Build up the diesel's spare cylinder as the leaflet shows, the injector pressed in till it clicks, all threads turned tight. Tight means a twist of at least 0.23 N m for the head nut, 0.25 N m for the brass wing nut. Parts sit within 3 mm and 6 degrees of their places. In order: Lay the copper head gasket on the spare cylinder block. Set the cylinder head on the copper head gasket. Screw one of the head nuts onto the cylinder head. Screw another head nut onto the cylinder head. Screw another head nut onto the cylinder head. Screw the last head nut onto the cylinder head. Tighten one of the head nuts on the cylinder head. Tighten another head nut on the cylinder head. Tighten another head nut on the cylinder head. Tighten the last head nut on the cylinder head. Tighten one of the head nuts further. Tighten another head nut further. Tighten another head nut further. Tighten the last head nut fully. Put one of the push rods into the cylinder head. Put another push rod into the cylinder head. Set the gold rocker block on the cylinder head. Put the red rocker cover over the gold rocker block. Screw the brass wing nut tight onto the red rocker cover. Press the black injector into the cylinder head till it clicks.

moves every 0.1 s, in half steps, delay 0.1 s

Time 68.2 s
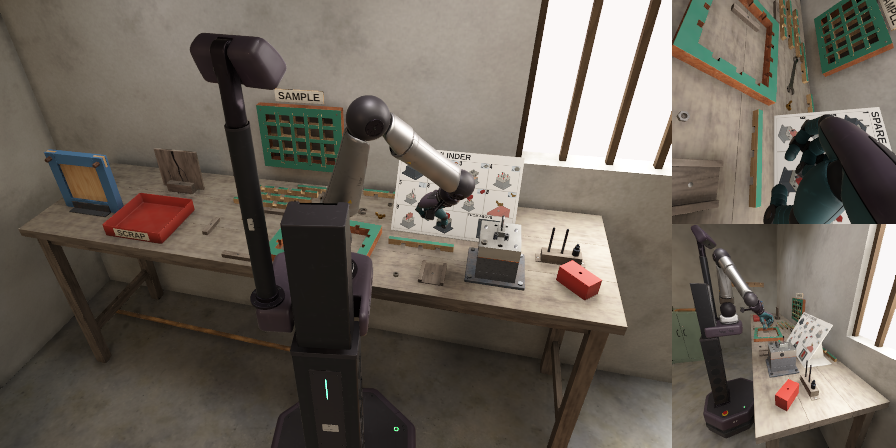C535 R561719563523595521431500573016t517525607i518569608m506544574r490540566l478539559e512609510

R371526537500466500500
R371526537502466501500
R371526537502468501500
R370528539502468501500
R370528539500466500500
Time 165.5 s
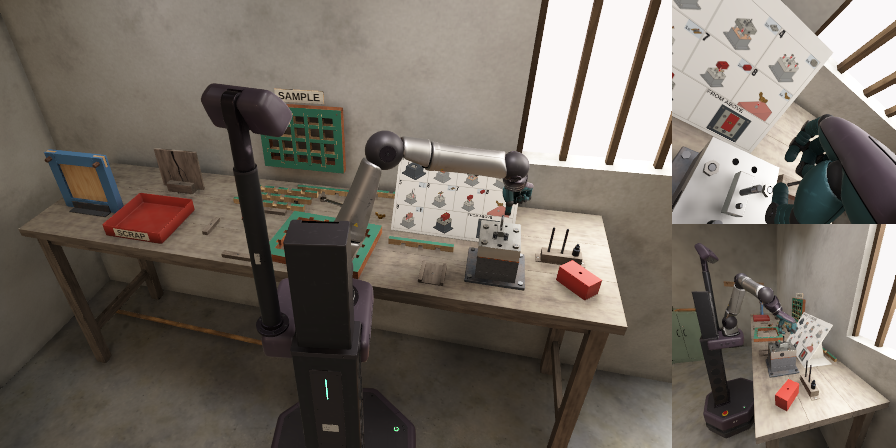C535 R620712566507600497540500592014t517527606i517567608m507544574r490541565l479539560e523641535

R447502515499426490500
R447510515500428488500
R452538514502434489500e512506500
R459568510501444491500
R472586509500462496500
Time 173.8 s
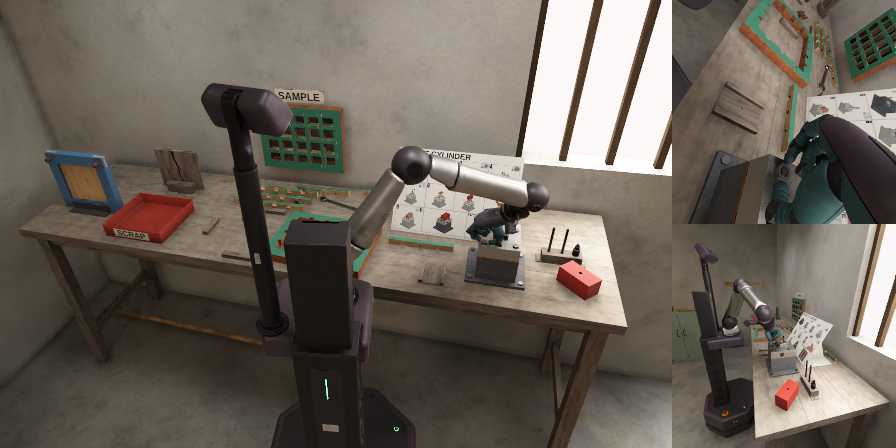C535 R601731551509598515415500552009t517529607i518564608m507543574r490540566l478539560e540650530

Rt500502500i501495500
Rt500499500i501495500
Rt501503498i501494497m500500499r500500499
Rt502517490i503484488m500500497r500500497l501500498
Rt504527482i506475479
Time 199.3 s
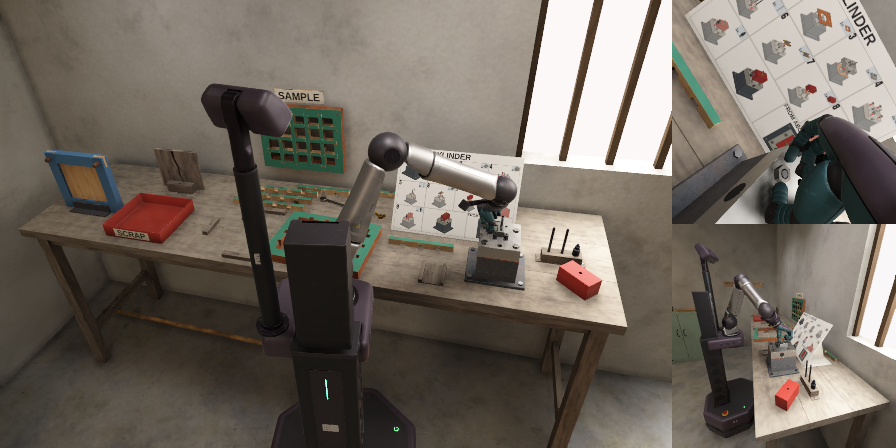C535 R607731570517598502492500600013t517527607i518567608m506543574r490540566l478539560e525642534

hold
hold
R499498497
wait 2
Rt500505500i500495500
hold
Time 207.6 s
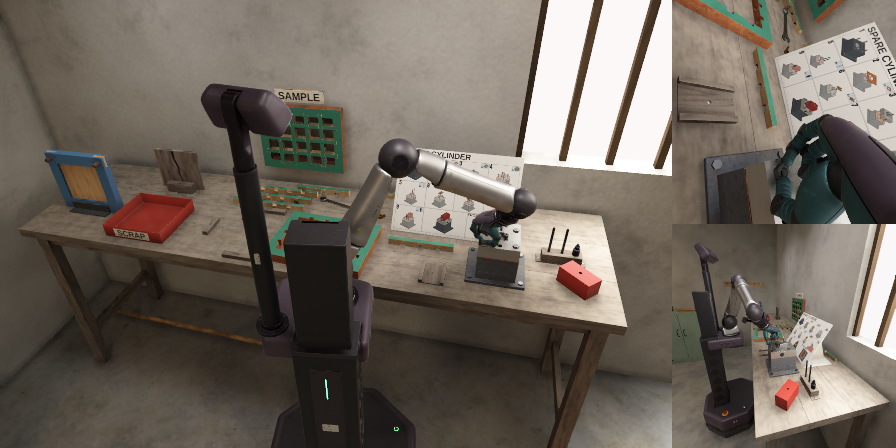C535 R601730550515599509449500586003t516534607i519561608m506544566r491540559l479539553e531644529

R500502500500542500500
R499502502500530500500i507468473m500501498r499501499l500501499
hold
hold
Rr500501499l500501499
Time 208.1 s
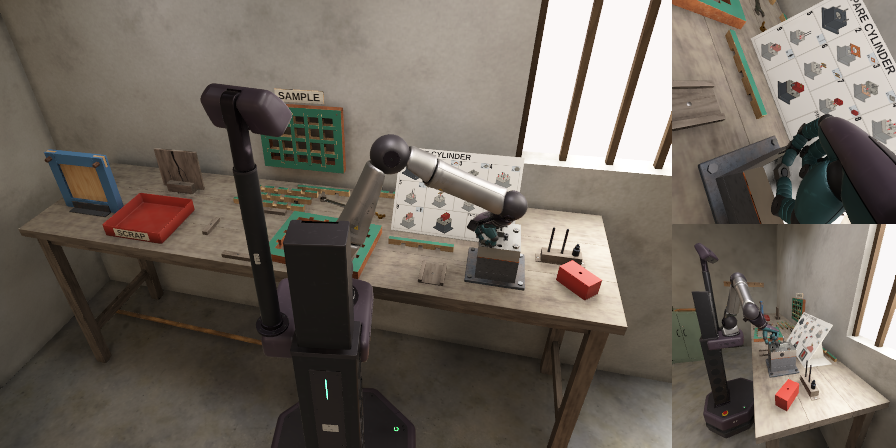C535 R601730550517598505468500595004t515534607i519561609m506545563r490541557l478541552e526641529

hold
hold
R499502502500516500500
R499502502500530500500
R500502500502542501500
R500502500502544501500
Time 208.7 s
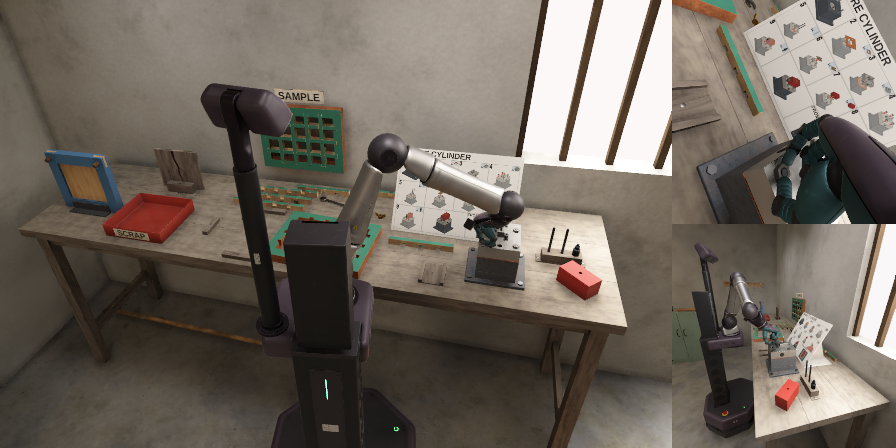C535 R601730550517598504477500597004t514534607i519561609m506545563r490542556l478542551e525640529

R499502502500546500500
R497502501500544500500
R497502501500532500500
hold
hold
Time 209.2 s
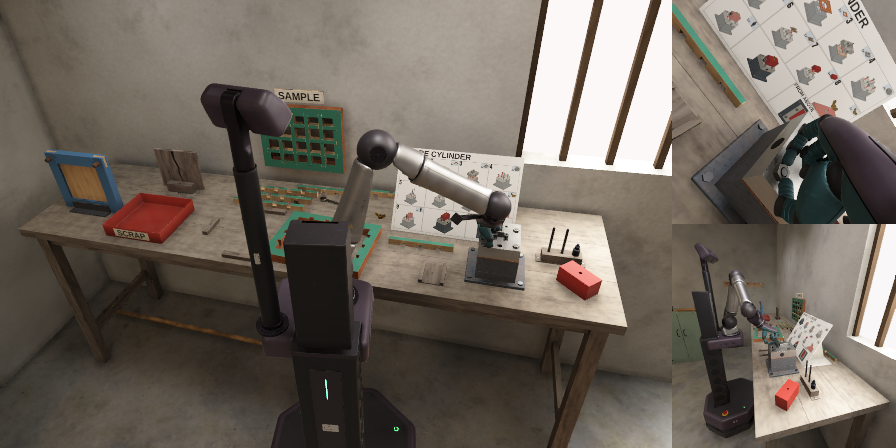C535 R601730550517598499505500600004t513534607i519561608m506545563r490542556l478542551e518637528

Rt511530475r500501500
hold
hold
R496502502500488500500t506517489i503481489
R496502502500478500500t499500500i500499500
R495502501500470500500t499498500i500502500r500499500
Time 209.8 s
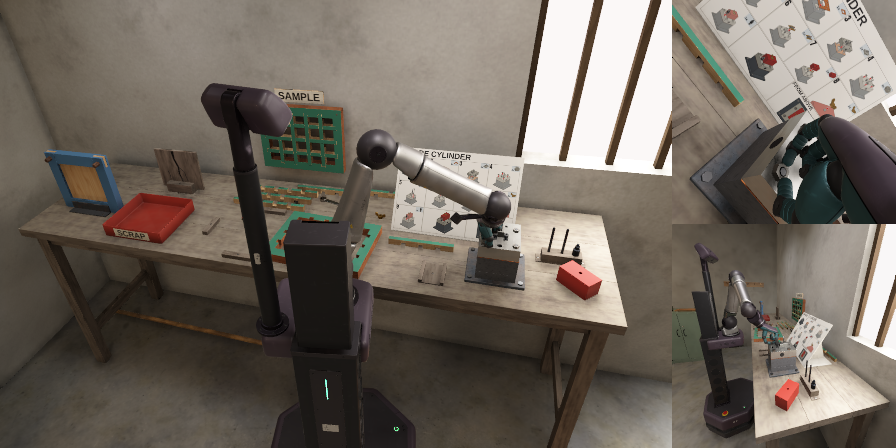C535 R602730550518598499504500600004t514534607i519561609m506545563r490543556l478542551e518637528

R495502501500470500500t499495501i499505500
R497500501500478500500t501492501i499507500m500499503r500499502l500499501
R498496499500484500500t503493500i499505499m500500506r500500504l501497503
R498480499t504497498i500502499m500500506r500499503l500499504
R498462499501490498500t503501499m500500506r500499506l500499503
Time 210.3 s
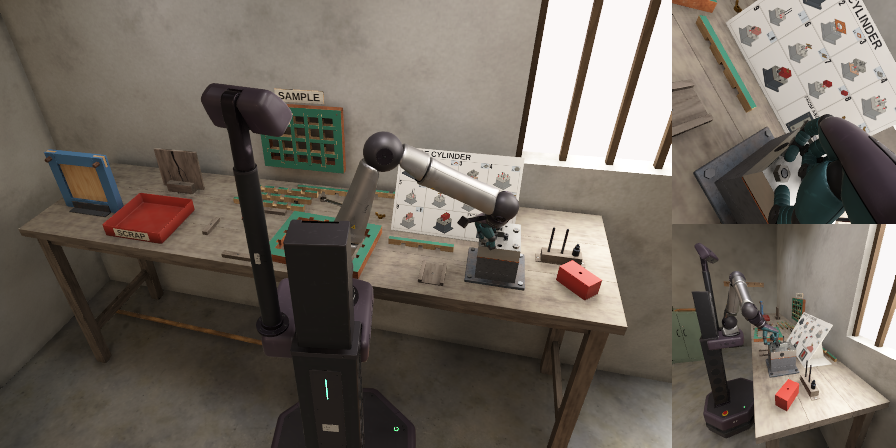C535 R601730550517598502486500599015t514525607i518568608m506544567r490542559l478540553e522639528

R498456499501476498500i500499500m500499505l500501504
R498468499500456500500m500499504r500499504l501499504
R497496501500446500500t501501500r500500502l501499504
R499520502500448500500r500500502e548528513
R499534502500464500500
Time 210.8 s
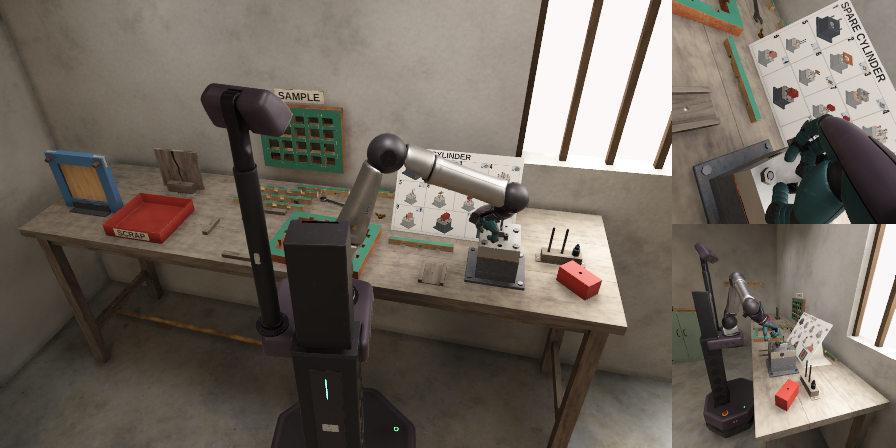C535 R601725550517598507462500593013t517527607i518567608m506543574r490540565l479539559e524640528

R498536499
R498524499
hold
R498502499
hold
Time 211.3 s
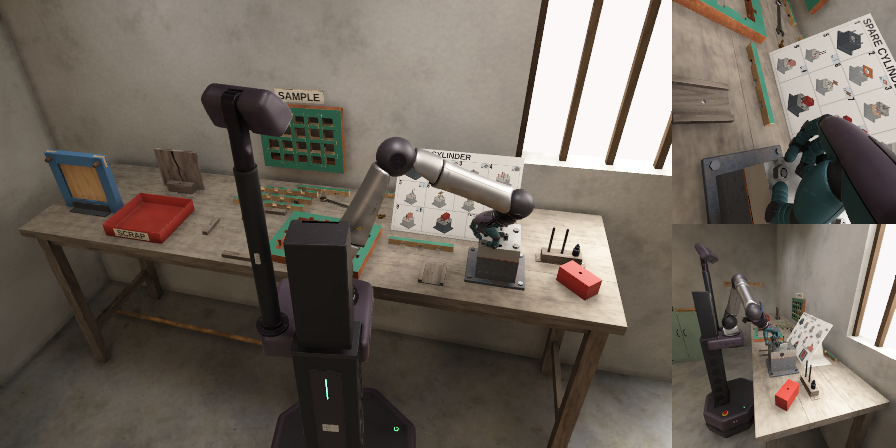C535 R601731551516598508452500588012t517527607i518567608m506543574r490540566l479539560e530643529

hold
Rt500504500i500495500
hold
Rt500504500i500495500
Ri501495500
Rt500497499i501495500
Rt500498500i500499500
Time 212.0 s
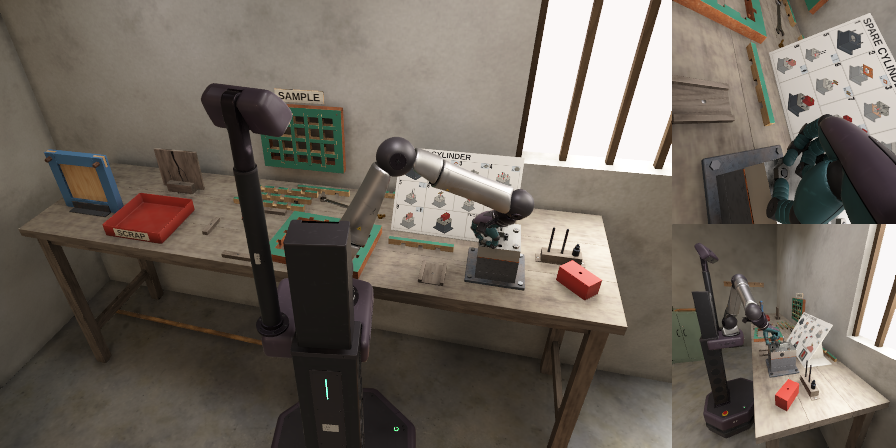C535 R601731551516598508452500588006t517531607i518561608m506543574r490540566l479539560e530643529

Rt501512494i502489493m500500499r500500499l500500499
Rt503525486i505479484m500500497r500500497l500500497
Rt505531479i507473477l501500497
Ri507473476m500500497r500500497
R498500499500508500500t505532477i508471475m500500497r500500497l501501497
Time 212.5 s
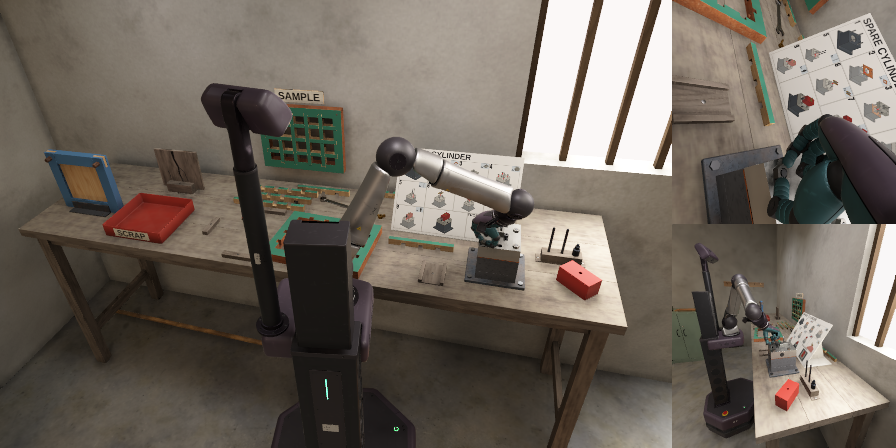C535 R601730551516598508452500588004t517532606i518559608m507543571r490540564l479539557e530643529

R498500499502520501500i508470474m500500497
R497500501502532501500t505530477m500500497r500500497l500500498
R499502502500538500500m500500497r500500497l500500498
R499502502500542500500
R500502500500542500500m500500497r499501498l500501498
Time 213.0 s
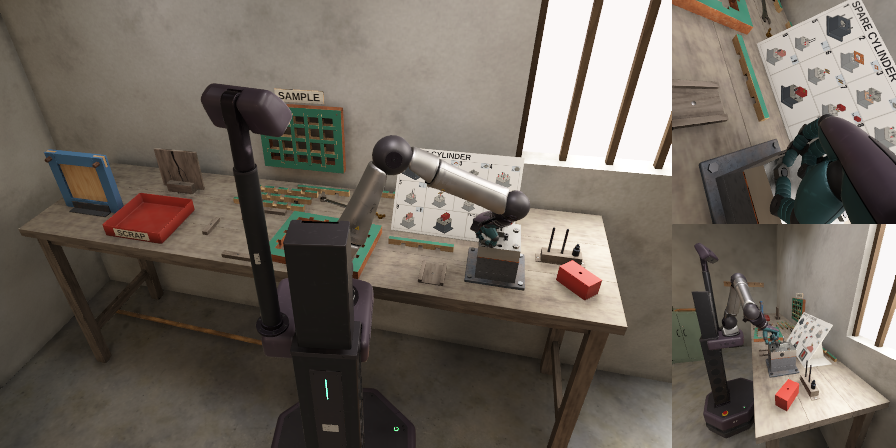C535 R601730550517598506465500594003t516534607i518561608m507543567r491540559l479539554e527641529

R500502500500542500500
R500502500500542500500
R500502500500536500500t508530476m500501499r500501499l500501499
hold
hold
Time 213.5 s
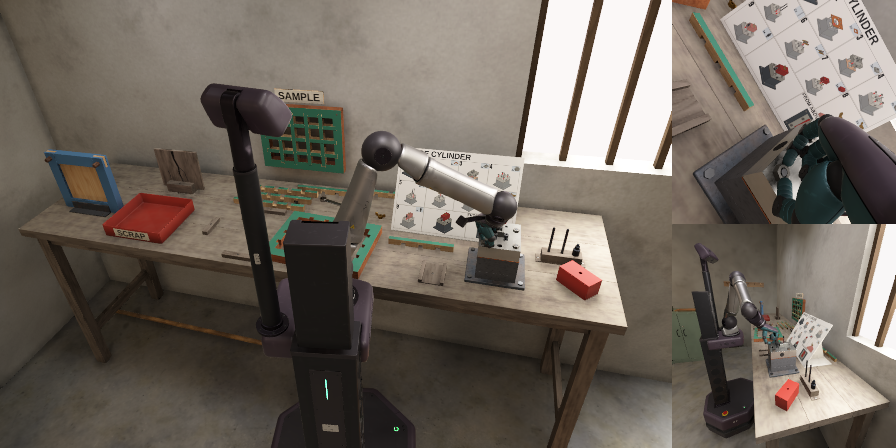C535 R601730550518598501494500600003t514534607i518561608m507544564r490541557l479541552e520638528

Rt509530475m500501499r500501499
hold
hold
R499502502500490500500t505518489i504481489
R499502502500478500500t499500500i500499500
R497502501500472500500t500498500i500502500
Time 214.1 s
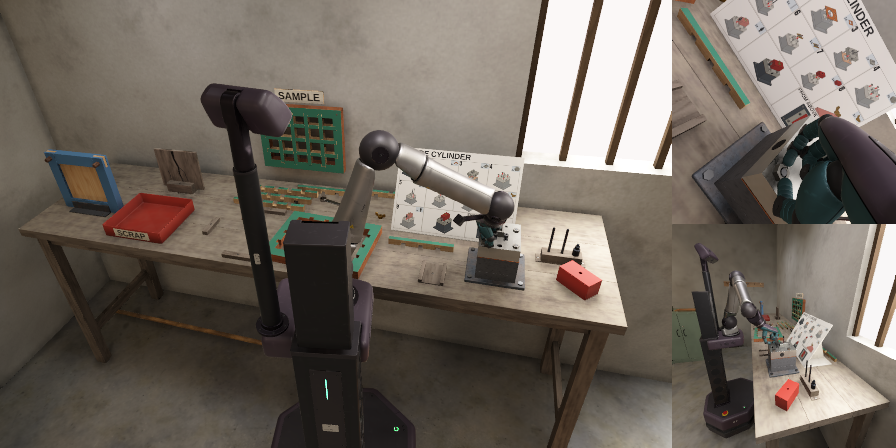C535 R602730550518598500497500600004t513533607i518561608m507545562r490542556l478541551e520638528

R497502501500472500500t500496500i500505500
R498500499500478500500t501493500i499508500m500499503r500499502l500499501
R500496500500484500500t503494500i499505500m500498507r500497503l501497503
R498482499t503497499i499502499m500499508r500499506l500498505
R498466499500492500500t503500499m500499507r500499504
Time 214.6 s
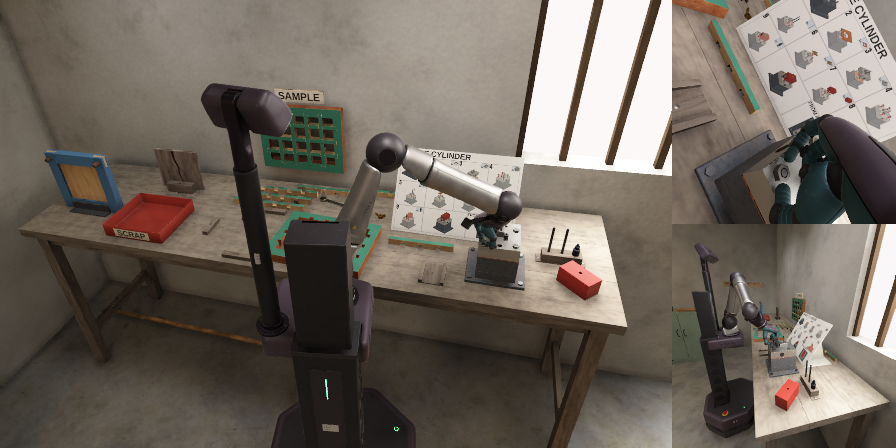C535 R601730550517598503479500598014t514526607i517568608m507544566r490541558l478540552e524640528

R498458499500480500500i500499500m500500505r500500503l500500503
R498466499500464500500t501501500r500500502
R497494501502456501500r500500502l501500502
R497522501502458501500r500500502
R498534499500472500500r500500502l501500502
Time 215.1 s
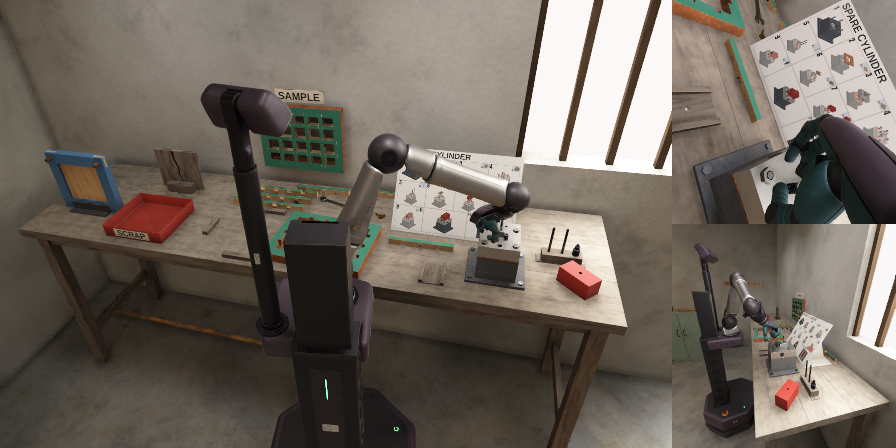C535 R601724550516598506462500592013t517527606i517567608m507543574r490540563l478539557e526641528

R498534499r500500502
R498522499m500500501l500500501
hold
hold
hold
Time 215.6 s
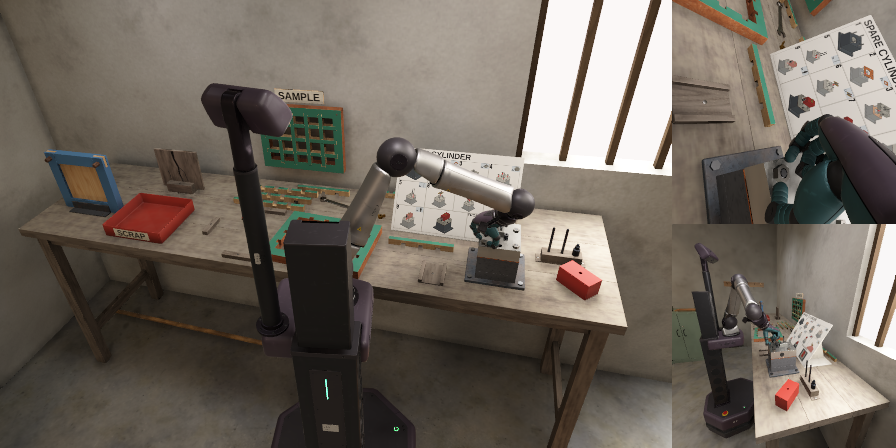C535 R601731551515598508451500587013t517527607i517567608m507543574r490540566l479539559e530643529

Rt500505500i500495500
hold
Ri501495500
Rt500499500i501495500
Rt500497500i501495500
Rt500498499i500499499
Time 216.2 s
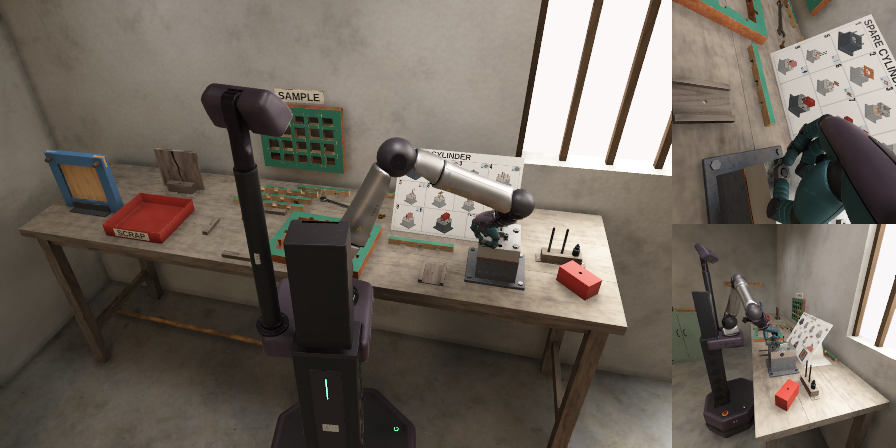C535 R601731551515598508451500587006t517531607i518561608m507543574r490540566l479539559e530643529

Rt501512494i502489493m500500498r500500499l500501499
Rt503525487i505479484m500500497r500500497l501500498
Rt505531480i507473477m500500497l501500497
Rm500500497r500500497l501500497
R498500499500502500500t505531477i508470474m500500497r500500497
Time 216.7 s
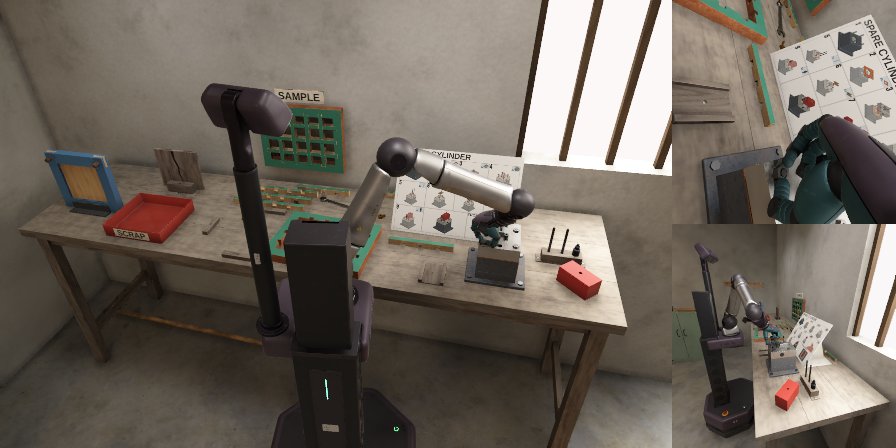C535 R601730551516598508451500587004t517532606i518559608m507543572r490540564l479539557e530643529

R497500501502514501500m500500497r500500497l500500498
R499502502502528501500t505530477m500500497r500500497l500500498
R499502502502538501500e474486505
R499502502500542500500i508469473m500500497r500501497l500501498
R501502503500544500500
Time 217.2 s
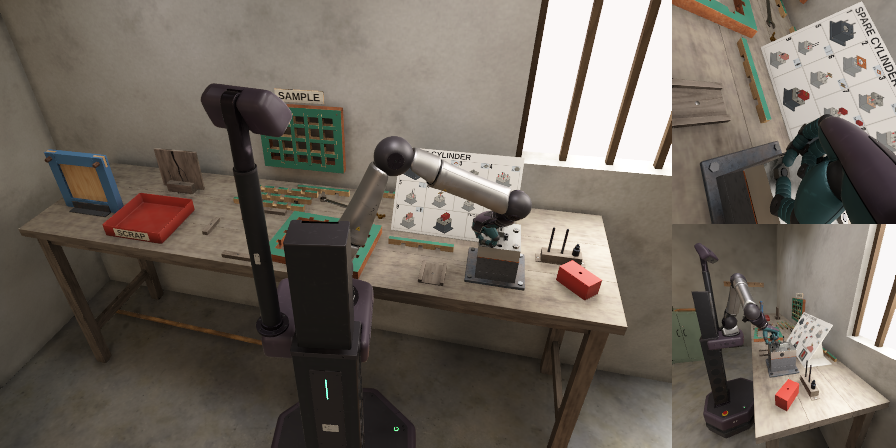C535 R601730550516598507462500592003t516534607i518561608m507543567r491540559l479539554e528642528

R502502501500544500500m500500497l500501498
R502502501500544500500m500501498r499501499
R503502502500542500500
R503502502500532500500
Rt511529476m500501499r500502499l500501499
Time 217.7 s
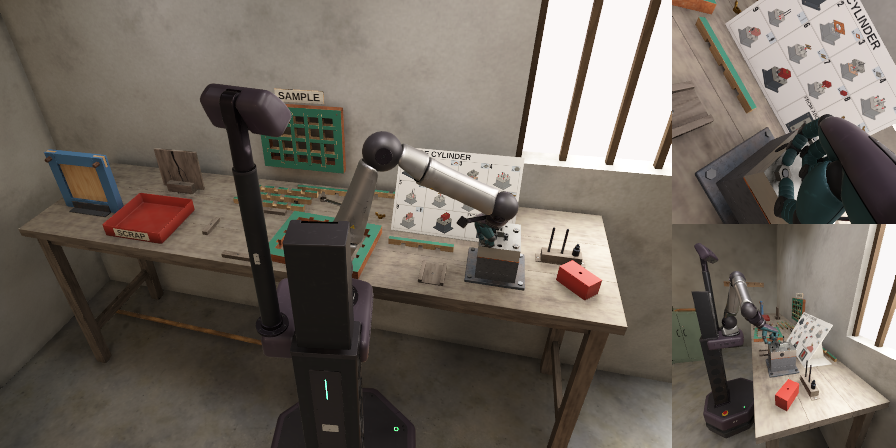C535 R601730550517599502491500600004t512534607i519562608m507544563r490541557l478541551e521638529

hold
hold
R505502503501492498500t510525484i505473481
R505502503501482498500t504509495i501489495
R503502502500474500500t500499500i500501500r500499500
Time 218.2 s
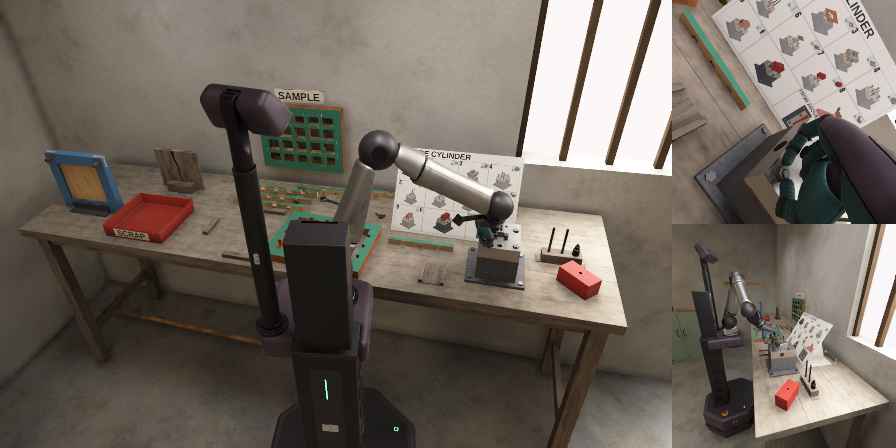C535 R601730550517598501496500600004t511534607i519561609m507545562r490543556l478541551e520638528

R503502502500474500500t499497500i500504500
R502502501500480500500t499495500i500506500
R500498500500486500500t502490500i499508500m500499505r500500503l500499501
R498482499t504493499i498505499m500498507r500499503l501498505
R498460499t505497499m500499508r500498507l500499504
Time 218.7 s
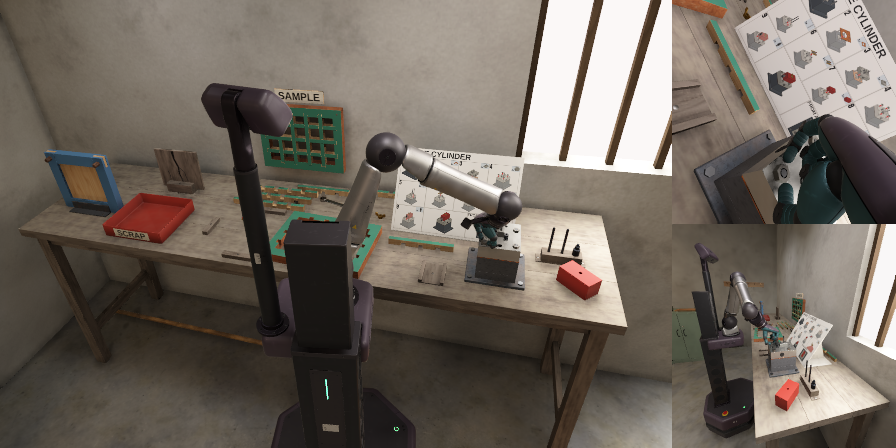C535 R601730550517598504480500598013t511527607i519567609m507545564r490542557l478541551e524640529

R498430499m500500506r500499505l501499506
R498410499t502501500m500500504r500500504
R498408499r500500502l501499504
R497424498m500500501r500500502l500500502
R498452499r500500502
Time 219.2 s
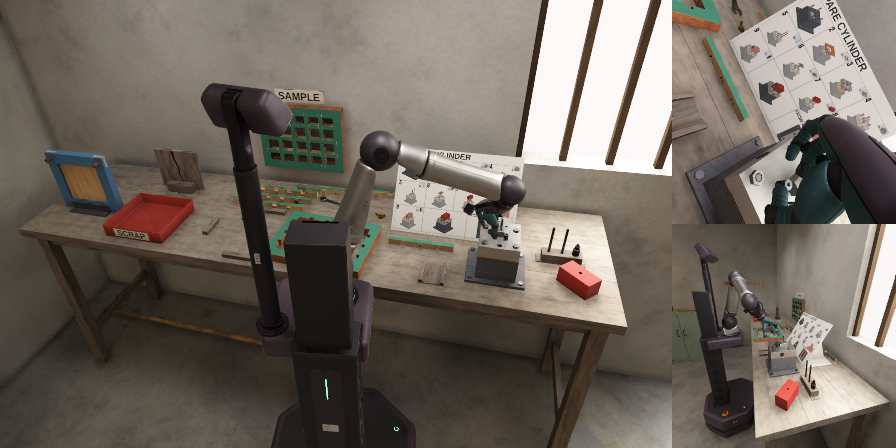C535 R602717550517598504479500598016t516525606i517569608m507543573r490541564l479539558e519637527

R498478499m500500501
hold
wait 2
Rt501498504i499503506
Rt501489514i498514515
Rt500475517i498527516
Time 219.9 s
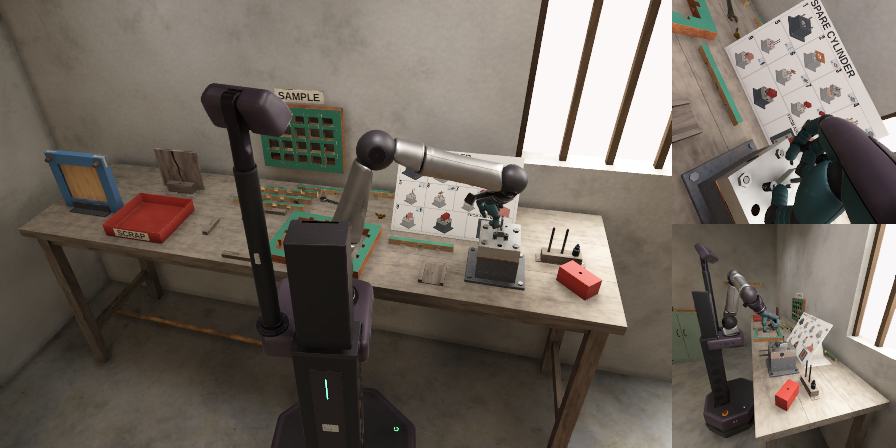C535 R601711550517598504479500598017t517524607i517570610m507543574r490541566l479539560e518637526

Rt500469511i499530507
Rt499477503i501519500
Rt498488499
Rt498495499
hold
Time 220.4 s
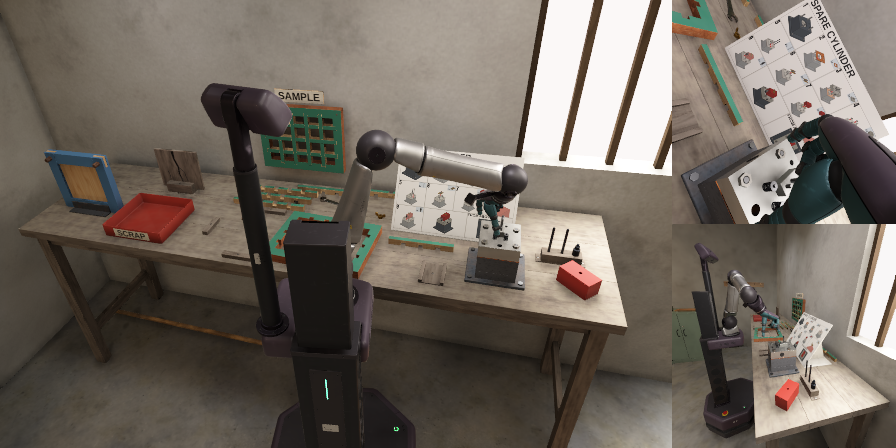C535 R601711550517598504479500598071t515488623i515605624m507543574r490541566l479539560e518637526

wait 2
R500480500t500504501i500493502
R508464502500504500500t500511501i500482502
R530454508501514503500t500514501
R555462517500524504500t500513500i500489500
R580486526500534507500t500512500i500490500
R594508530499540509500t500512500i500489500
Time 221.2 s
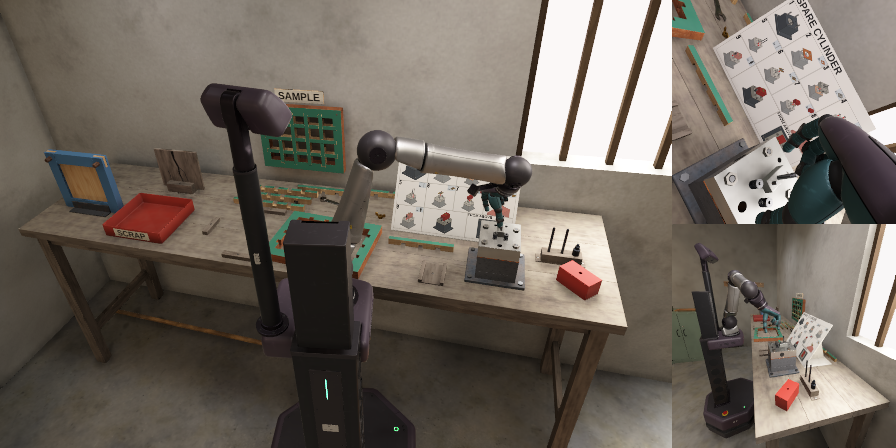C535 R606705551516599503485500599047t515503624i515587626m507543574r490541566l479539560e519637527

R600524532499542509500t500512500i500489500e569546536
R601530530500544507500t500511500i500488500e569550536
R600530532500544507500t500509500i500489500
R600530532503544507500t500509500i500494500
R601530530503544507500t500503499i500493498
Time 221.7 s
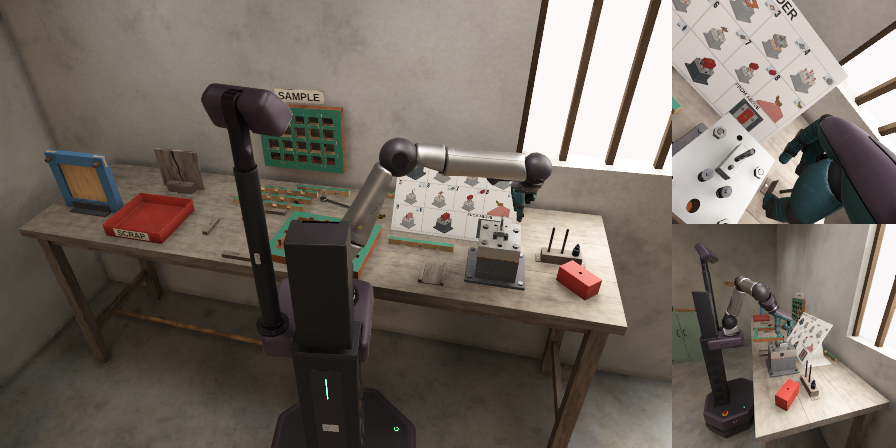C535 R626709558509600498516500599021t515520625i515569626m507543574r490541566l479539560e534647534

R599532529503544507500t502522493i504475491m500500498r500500498l500500498
R599530529503544507500t500503500i499500500m499500500r500499500l501500500
R596532530505542508500t499499501r500500501l500500501
R591534526504540505500t500506499i499498499m500500499r499500500l500500499
R577540523504534505500t499498501i499504501m500500501r500500501l500500501
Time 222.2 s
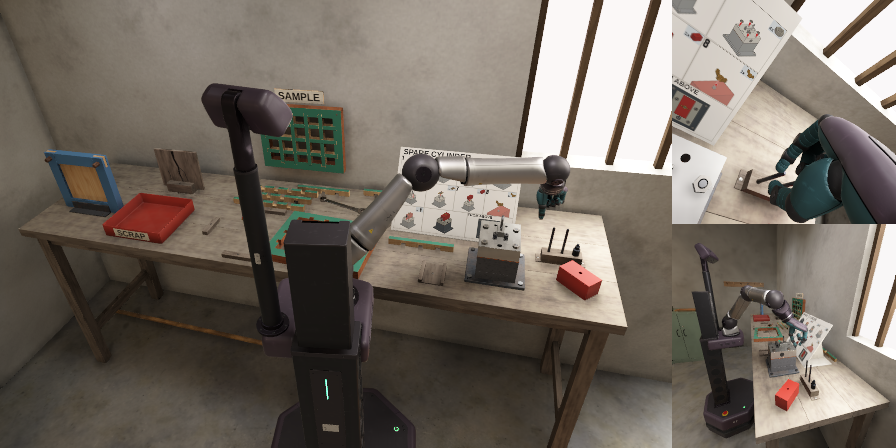C535 R648716565503600498546500589007t515530623i516561625m506543574r490540566l479539559e549662538

R554540516503524502500m500500501
R528536507t500493502l500500501
R509524501501506498500t500497501
R500510500r500500499
hold
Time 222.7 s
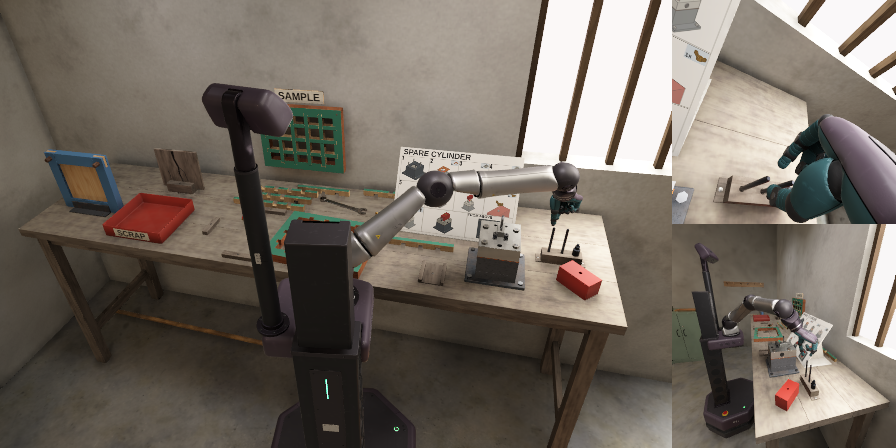C535 R659724568500600500560500580011t515528624i515565625m506543575r490540567l479539560e557673538

hold
hold
R503520499
R504540500
R504550500
R501542498
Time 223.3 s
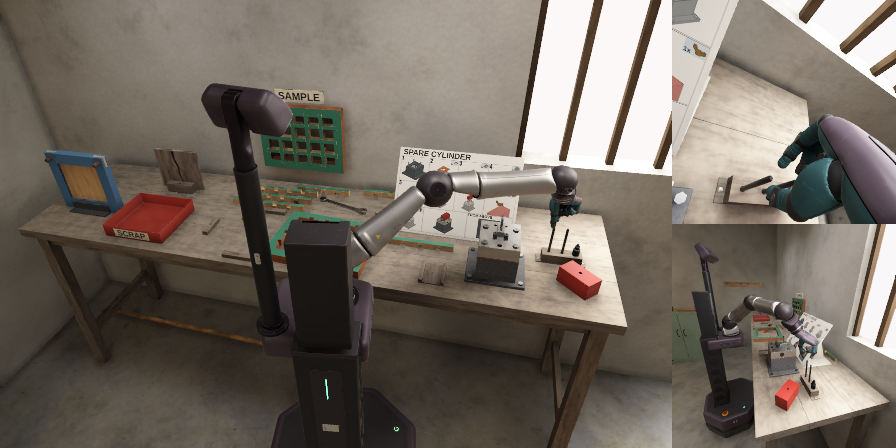C535 R660727568501600500560500580011t515528625i515565625m506543575r490540566l479539560e557674539

R498524499500500500500
hold
R498502499
hold
hold
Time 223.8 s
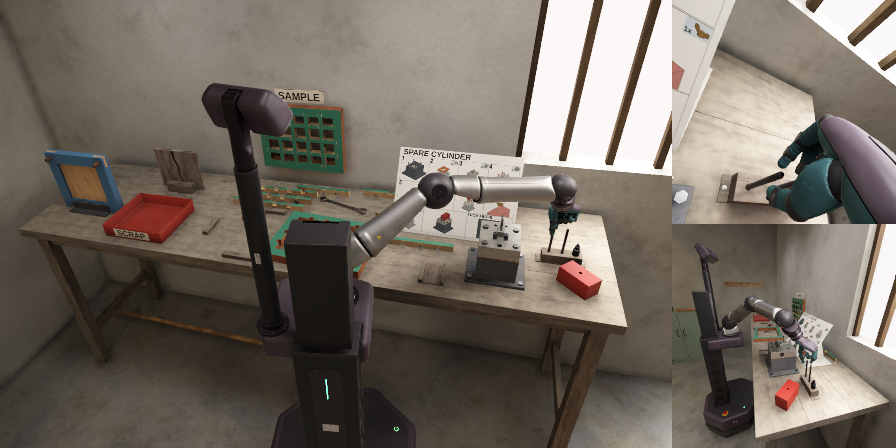C535 R660733569500600500560500580011t515528625i515565625m506543575r490540566l479539560e558675539

hold
Rt500506500i500495500
hold
Rt500506500i501494500
Rt500506500i501494500
Rt500505500i501495500
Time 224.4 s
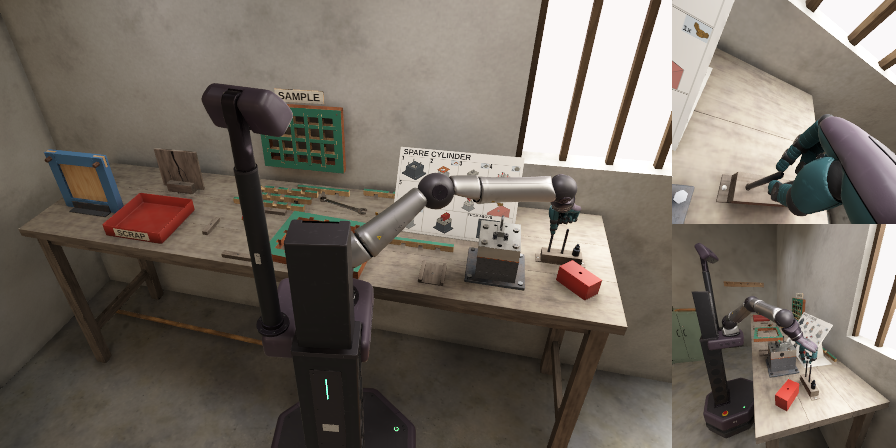C535 R660733569500600500560500580002t515534625i516559626m506543575r490540566l479539560e558676539

Rt500506500i500494500
Rt500503499i500497499
Rt501506497i501493497m500500497r500501498l500500498
R497490498r500500497l501500497
R498470499t501509498i501492498m500500497r500500497
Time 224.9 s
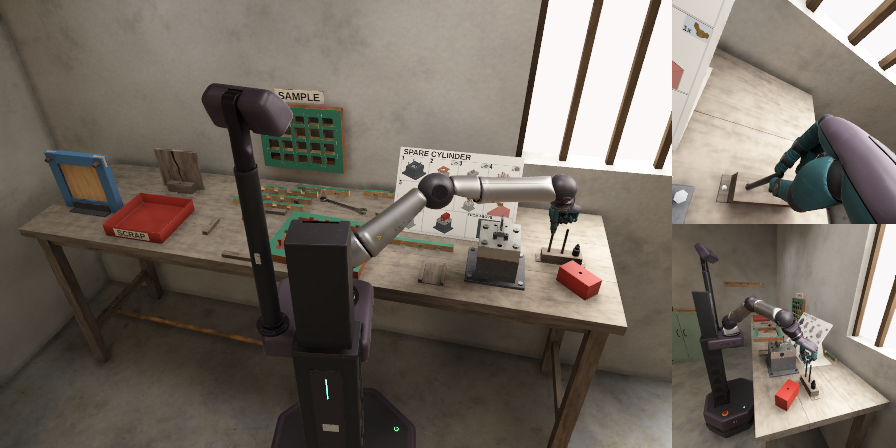C535 R660733569500600500560500580000t515537624i516556626m506544573r490541565l478539559e558676539

R498452499m500500497r500500497l501500497
R498440499
R495432497m500500497r500501498l500501498
R492418498
R479404499500504500500m500500497r499501498l500501499e485476502
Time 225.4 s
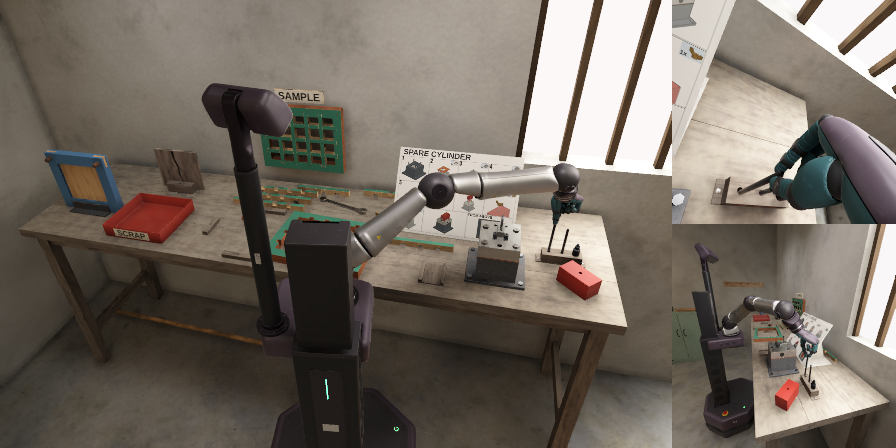C535 R660723569500600500560500580000t515538625i516556626m506544569r491541561l479540555e558675538

R460394502500510500500e460448516
R435394508500518500500
R411404510500524500500
R393420511500528500500
R383432509500530500500
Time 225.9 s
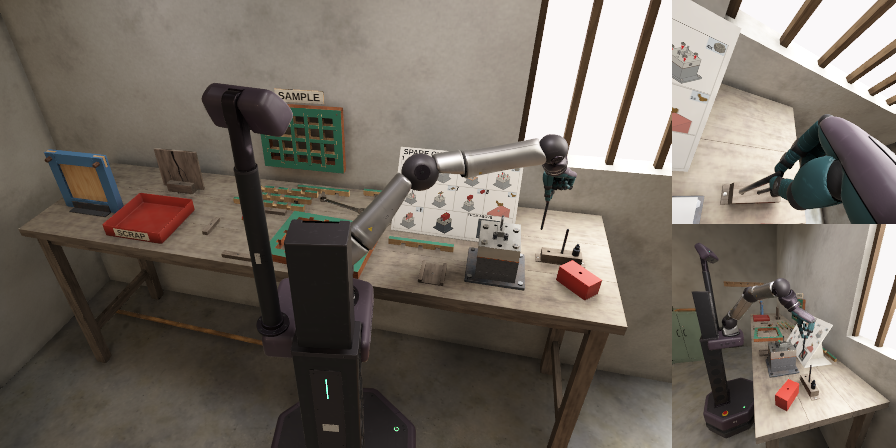C535 R649702570500600500569500573000t515538625i516556626m506544566r490541559l479540554e547662541

R379438512500532500500
R377440511500532500500
R382452511499532502500
R384474510499530502500e372450496
R407502508499524502500
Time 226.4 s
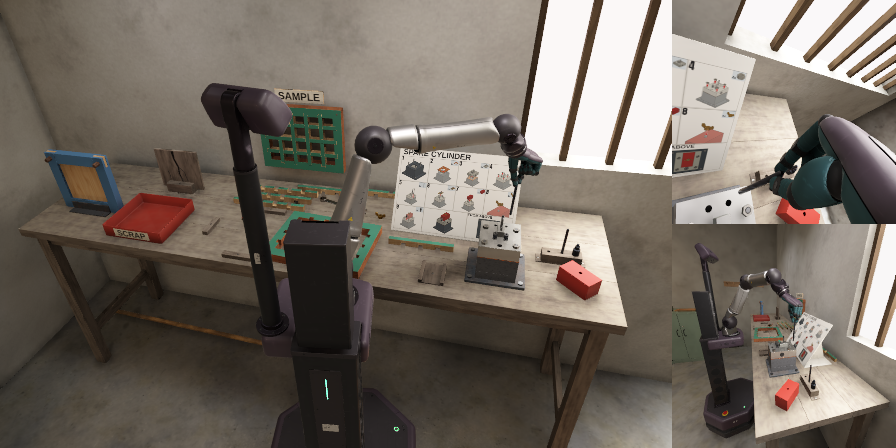C535 R624690573500600500584499555000t515538625i516556626m506544566r490541559l479540554e517642545

R440526504500514500500
R474534501500508500500
hold
R498510499
hold
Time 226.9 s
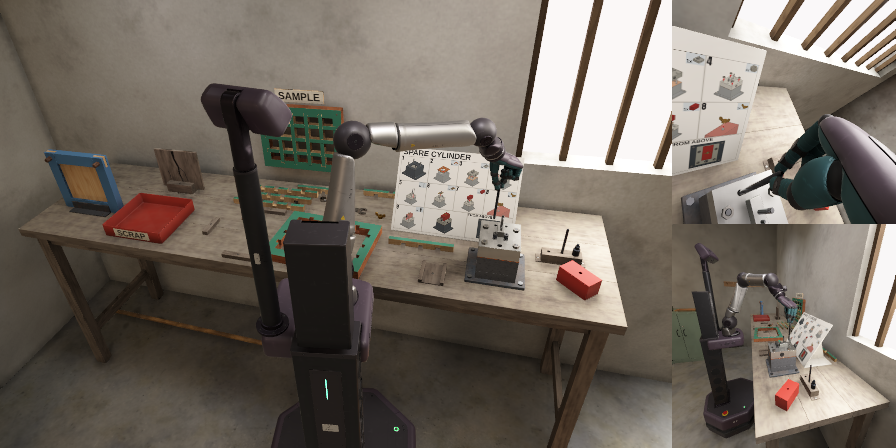C535 R614694574500600500589499546000t515538625i516556626m506544566r490541559l479540554e504638544

hold
hold
R505508496
R509518493
R510524494
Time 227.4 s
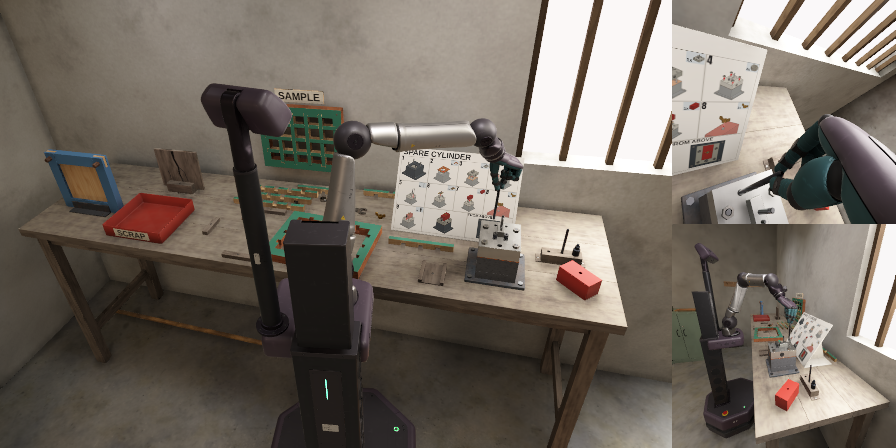C535 R614695574500600500589500546000t515538625i516556626m506544566r490541559l479540554e504638544

R508524495
R505522496
R502520497
R499520497
R498520499
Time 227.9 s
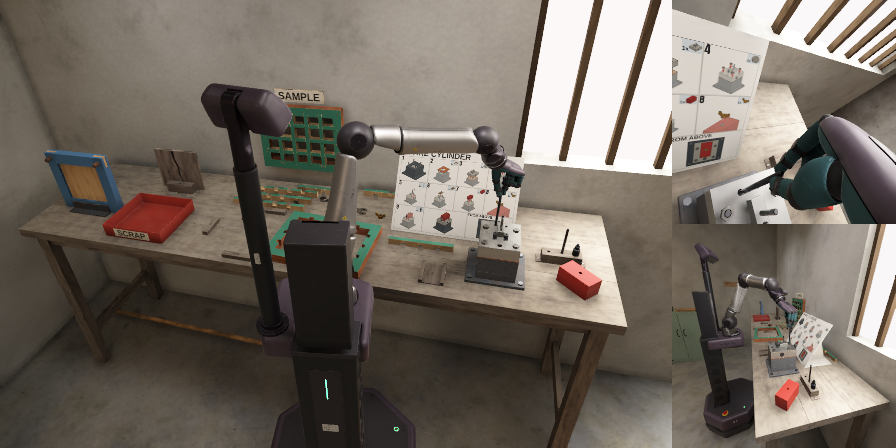C535 R616700573500600500589500547000t515538625i516556626m506544566r490541559l479540554e506638545

R497534498
R498550496t500507498i502491497l500500499
R496566495
R496576495
R496576495
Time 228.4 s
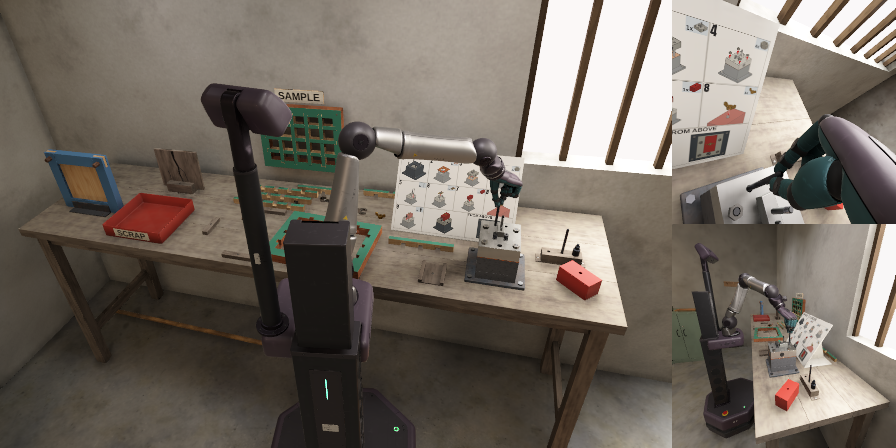C535 R615710573500600500588500547000t515537625i517555626m506544566r490541559l478541553e507639546

R496572495
R498556496
R498540496e510508511
R498522499
hold
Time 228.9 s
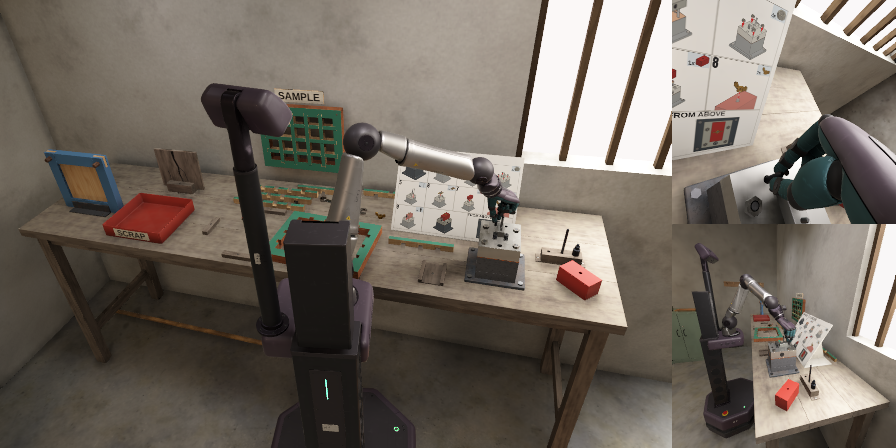C535 R615723572500600500589500546000t514537625i517555626m506544566r490541559l478541553e510640547

R498500499
hold
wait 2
Rt501506498i500494498
Rt500502499i500498499
Rt500499500i500501500
